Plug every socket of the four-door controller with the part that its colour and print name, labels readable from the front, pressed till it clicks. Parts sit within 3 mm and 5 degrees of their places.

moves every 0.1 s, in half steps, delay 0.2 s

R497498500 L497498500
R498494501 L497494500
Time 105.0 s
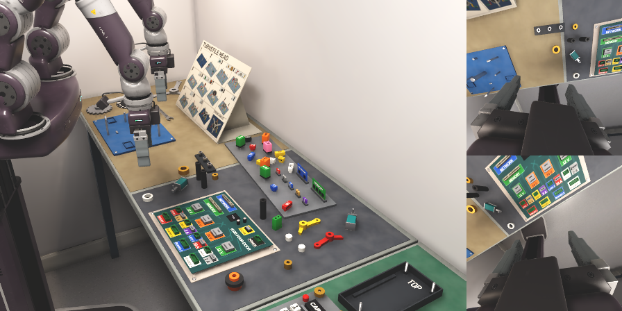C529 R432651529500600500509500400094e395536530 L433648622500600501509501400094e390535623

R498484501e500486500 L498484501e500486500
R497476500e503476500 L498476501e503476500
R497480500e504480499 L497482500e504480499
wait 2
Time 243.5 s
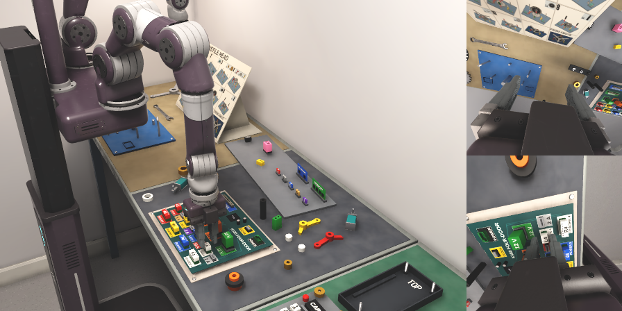C529 R469703505500600500410500456024e463577512 L444644675500600501550501413094e403533657

R517446552500496500500
R526462585500492500500
R537482610500490500500
R542494623500490500500
R545498631500490500500e537500612
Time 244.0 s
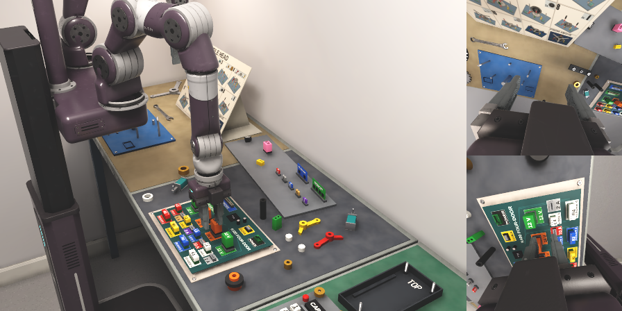C529 R473694516501600500412501453028e466568522 L444644675500600501550501413094e403533657

R545498631503490500500e535502611
R545498631503490500500e450520620 Le503496500
R547498630502490499500
R544494632496488501500
R545492634499488498500
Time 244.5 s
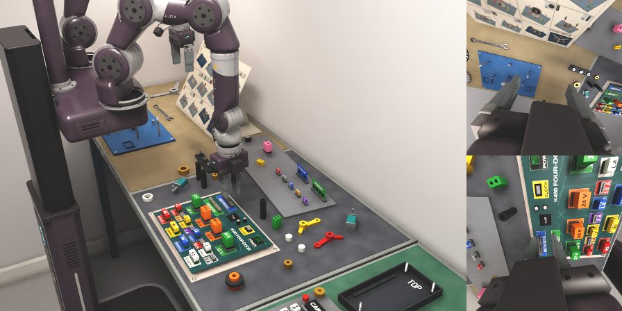C529 R487695553500600502417501445028e469570558 L444644675499600501550501413094e403533657

R545500634504490499500
R545502631504490499500
R545500631503490500500
R543498630503490500500
R538498621504490499500
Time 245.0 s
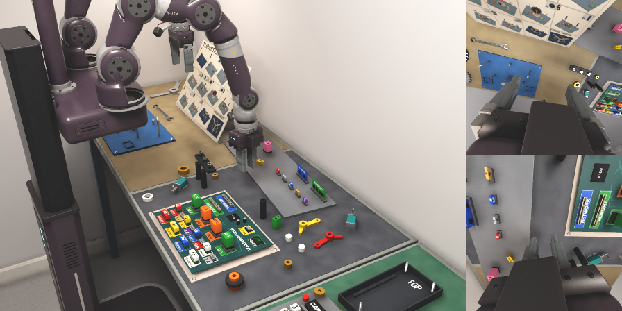C529 R500694588500600499423499436028e470575582 L444644675500600501550501413094e403533657

R535500606504490499500
R526508578502492499500
R516520548502496499500
R506526521
R502526506
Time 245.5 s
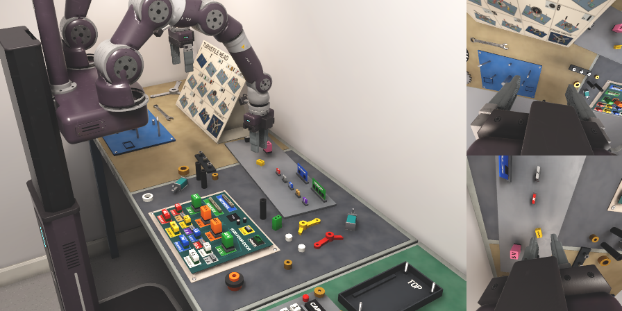C529 R509694614500600499428499431028e472582594 L444644675500600501550501413094e403533657

R500518500
hold
R497500500
hold
hold
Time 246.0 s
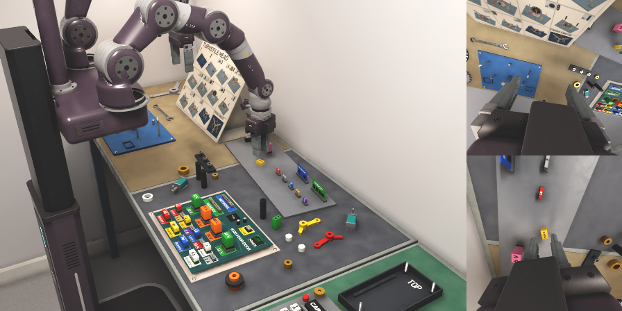C529 R510700617500600500428500431028e473588596 L444644675500600501550501413094e403533657

hold
R499498498
R500498497
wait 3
R496510498 Le509494506
R496522498
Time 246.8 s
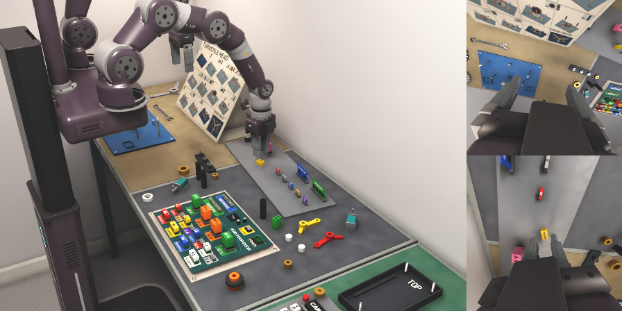C529 R510700616500600500428500431028e473588595 L444644675500600500550501413094e403533657

R497530500
R497532500
R499524498
R496518498
hold
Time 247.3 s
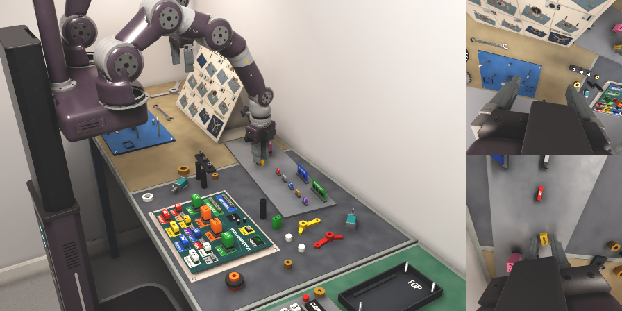C529 R510707616500600500428500430028e474594596 L444644675500600500550501413094e404532657

hold
hold
R499498498500500500472
hold
hold
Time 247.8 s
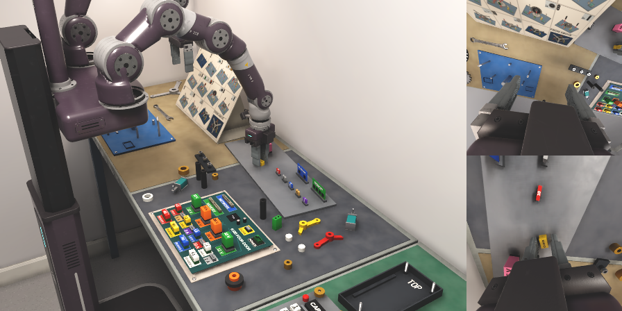C529 R510708616500600500428500430028e474595596 L444644675500600500550501413094e404532657

hold
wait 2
R497484490
R495466476500502500500
R492442446500506500500
R486426415500510500500
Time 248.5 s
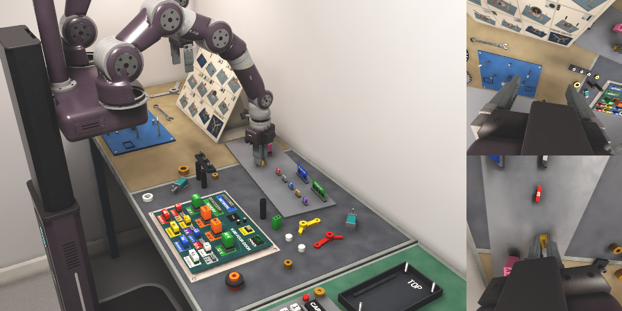C529 R510707616500600500428500430014e474594596 L444644675500600500550501413094e404532657

R482434389498512501500
R479456371498512501500
R478478364498512501500
R478492364498514501500
R478498364498514501500
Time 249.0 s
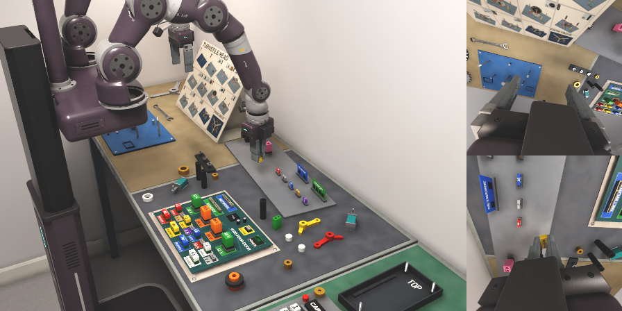C529 R506692592501600501423501437014e473575581 L444644675500600500550500413094e404532657

R477500362496512501500
R478498364496512501500
R477500362497514500500
R477508370497514500500
R479518378497512500500
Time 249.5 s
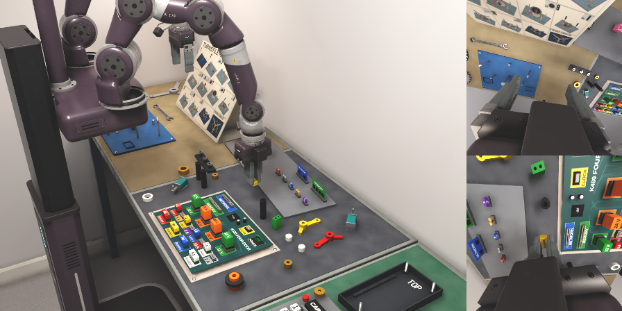C529 R500692555500600501416501446014e472571557 L444644675500600500550501413094e404532658

R483538403498510501500
R488554434498508501500
R492550466497504500500
R496534488
R497516500
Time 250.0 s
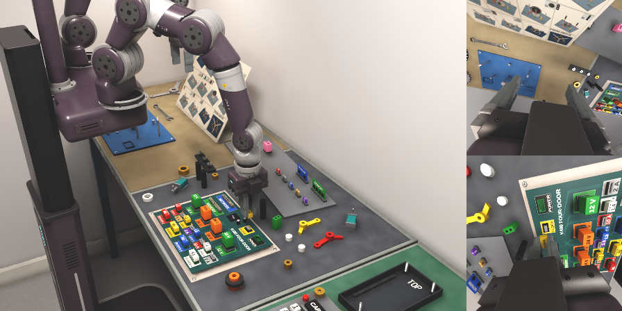C529 R496700527499600501410500456014e471579538 L444644675500600501550501413094e404532658

hold
R497498500
hold
hold
hold
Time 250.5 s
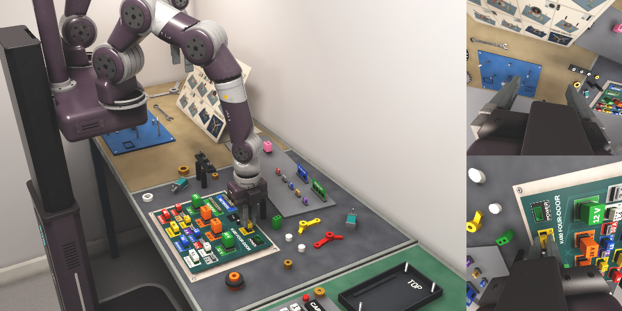C529 R496704526500600500410500456014e472583536 L444644675500600501550501413094e404532658

hold
hold
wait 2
R497498502
hold
R496496501
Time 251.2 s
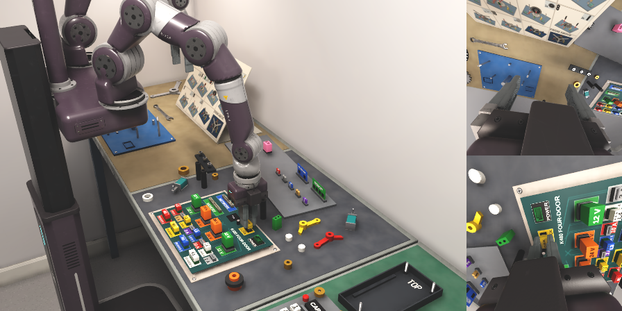C529 R496705526500600500410500456014e472583536 L444644675500600501550501413094e404532658

R496496501
hold
hold
R497504500
R497508500
R498508501
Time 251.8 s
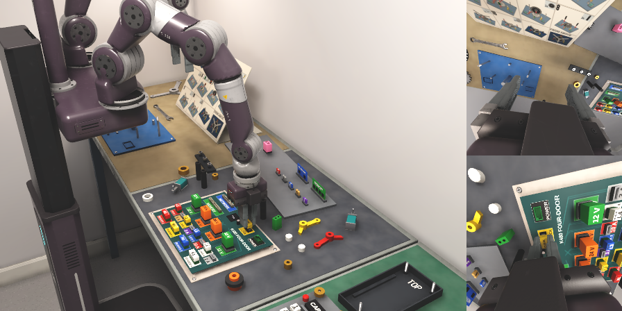C529 R495704526500600500410500456014e472583536 L444644675500600501550501413094e404532658

R497506502
R496504501
hold
hold
R496510501
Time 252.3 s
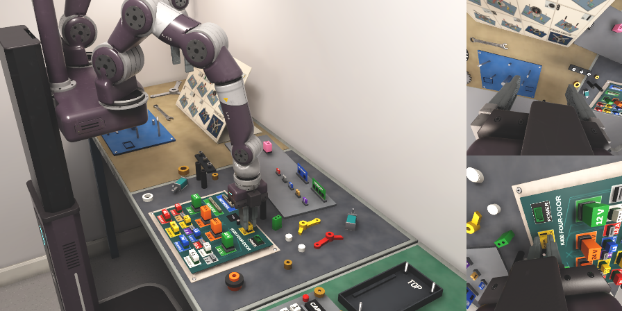C529 R496706526500600500410500456014e473585536 L444644675500600501550501413094e404532658

R496516501
R496520501
R496522501
hold
hold
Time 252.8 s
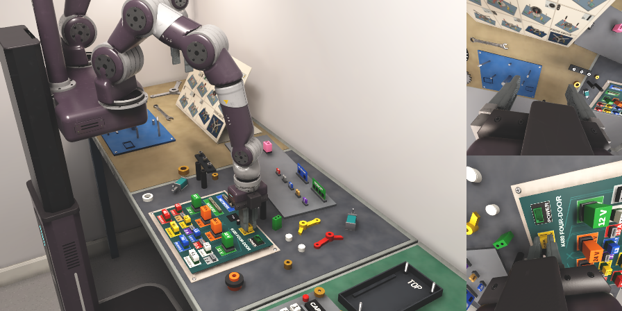C529 R496707526500600500410500456014e473586536 L444644675500600500550501413094e404532658

R496512501
R496504501
R496500501
R496494501
hold
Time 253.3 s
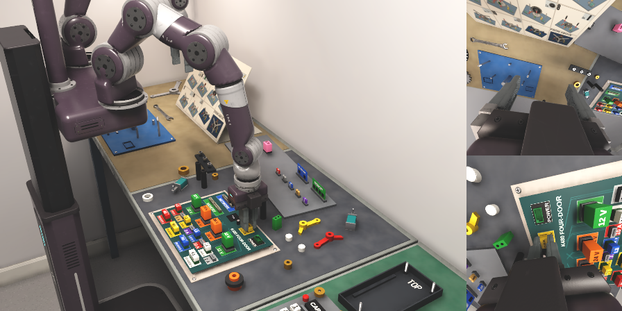C529 R496707526500600500410500456014e473586536 L444644675500600500550501413094e404532658

hold
R496496501500500500511
R496498501
hold
R498496501
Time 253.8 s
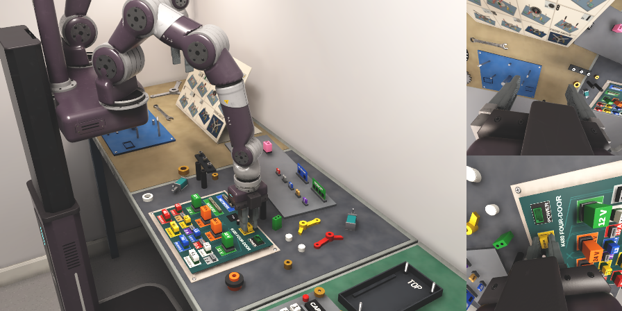C529 R496707526500600500410500456025e473585536 L444644675500600501550501413094e404532658

R499486506
R499470516500496500500
R498448541500486500500
R500434570500478500503
R500446600500470500500
